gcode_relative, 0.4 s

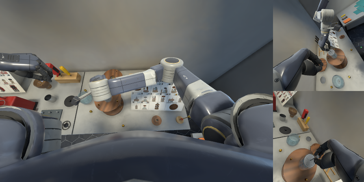R 342 192 313, 4 3 -100, 87 50 5, 6, tips 15 35 124, 24 56 126, 7 56 125, -10 43 56, -22 42 51. L 332 369 464, 2 -5 -100, -34 94 -5, 0, tips 15 -42 124, 24 -50 125, 6 -50 125, -10 -41 61, -22 -40 55. Base. Head -3 66. Camera 92 0 827, 41 -2 -91, -5 -100 0

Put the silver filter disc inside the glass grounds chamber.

T1 G91 G1 X0.0 Y-0.4 Z-25.5 A0.0 B0.0 C0.0 S0.0
T1 M100 (thumb) 1.0 -0.3 -0.5
